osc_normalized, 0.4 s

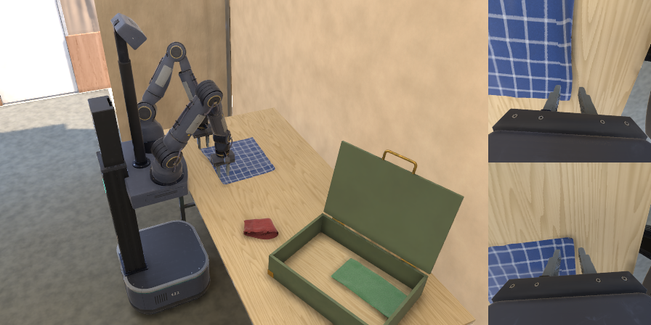R 337 -160 55, 0 0 -100, -100 3 0, 34. L 329 118 56, 1 0 -100, -100 3 -1, 34. Base. Camera -261 -1793 1387, 32 74 -59, 92 -40 0

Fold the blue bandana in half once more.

[0.426, -0.018, 0.116, 0.000, 0.000, 0.000, 0.12, 0.485, 0.114, 0.111, 0.000, 0.000, 0.000, 0.12, 0.000, 0.000, 0.000]
